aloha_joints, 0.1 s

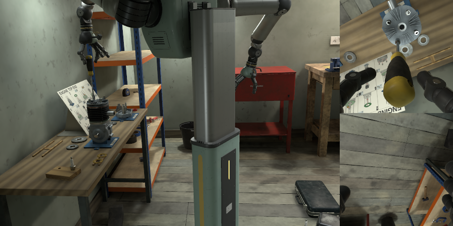R joints 84 137 -120 105 -44 7 6, 94 -634 202, 26 5 -96, 62 76 21, 117, tips 0 -68 145, 23 67 147, 0 67 147, -23 67 147. L joints 118 12 -119 82 -71 30 71, 589 71 443, 0 -1 -100, -6 100 -1, 50, tips 0 35 145, 23 -103 129, 0 -33 147, -23 -102 129. Torso joints 921. Base. Camera -784 1033 596, 64 -72 -27, -76 -65 -5
[2.055, 0.206, -2.069, 1.423, -1.247, 0.523, 1.244, 0.40, 0.000, 0.035, 0.145, 0.023, -0.103, 0.129, 0.000, -0.033, 0.147, -0.023, -0.102, 0.129, 1.469, 2.386, -2.102, 1.829, -0.775, 0.120, 0.105, 0.93, 0.000, -0.068, 0.145, 0.023, 0.067, 0.147, 0.000, 0.067, 0.147, -0.023, 0.067, 0.147, 0.921, 0.000, 0.000, 0.000]

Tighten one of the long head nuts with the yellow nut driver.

[2.050, 0.209, -2.060, 1.423, -1.258, 0.514, 1.744, 0.40, 0.000, 0.034, 0.145, 0.023, -0.103, 0.130, 0.000, -0.033, 0.147, -0.023, -0.102, 0.129, 1.469, 2.387, -2.102, 1.831, -0.775, 0.120, 0.105, 0.93, 0.000, -0.069, 0.145, 0.023, 0.066, 0.147, 0.000, 0.067, 0.147, -0.023, 0.066, 0.147, 0.921, 0.000, 0.000, 0.000]
